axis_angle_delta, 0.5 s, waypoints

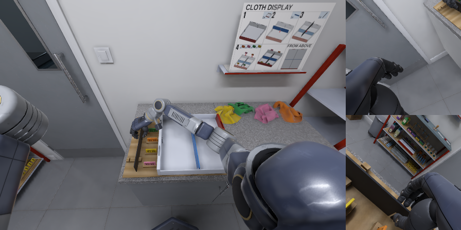R 568 -62 65, 4 11 -99, 26 96 11, 20, tips 15 30 124, 21 64 125, 4 64 125, -13 65 121, -27 67 109. L 357 383 263, 0 0 -100, -94 34 0, 96, tips 15 12 123, 21 -106 124, 4 -106 125, -13 -107 122, -28 -104 102. Base. Head -26 44. Camera 108 -36 645, 64 -32 -70, -44 -90 0

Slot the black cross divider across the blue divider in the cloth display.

right position: 0.0 0.0 -0.8; gripper: 1.9; thumb: 0.0 0.0 0.0; index: 0.0 0.0 0.0; middle: 0.0 0.0 0.0; ring: 0.0 0.0 0.0; little: 0.0 0.0 0.0
left position: 0.0 0.0 0.0
base: 0.0 0.0 0.0
